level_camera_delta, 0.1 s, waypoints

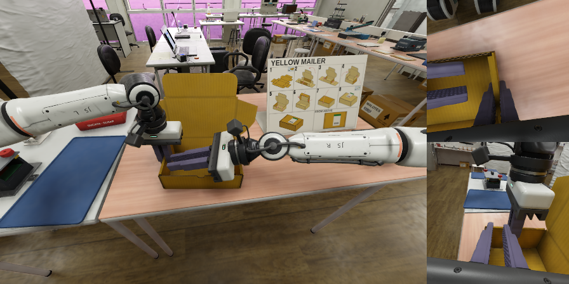R -108 337 268, -93 35 10, 11 2 99, 20. L -151 410 314, 0 100 1, -100 0 -1, 8. Base. Head 0 44. Camera 1241, 0 70 72, 100 0 0

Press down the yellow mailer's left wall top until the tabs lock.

R464513501503498497500 L498507500499498499492 B500500499 E503500
